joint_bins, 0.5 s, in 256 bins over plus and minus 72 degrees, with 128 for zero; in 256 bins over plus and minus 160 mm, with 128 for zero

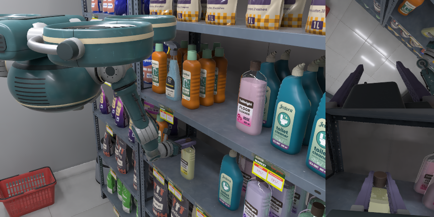R joints 1 23 -30 52 -89 -57 -38, 363 -410 1031, 78 -62 -10, -62 -78 0, 26. L joints 95 3 -87 91 95 -93 88, 293 -33 1263, 0 0 -100, 0 -100 0, 80. Torso joints 831. Camera -786 -523 1647, 91 20 -36, 21 -98 0

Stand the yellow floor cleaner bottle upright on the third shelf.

128 128 128 127 128 128 128 137 128 128 128 128 128 128 128 255 128
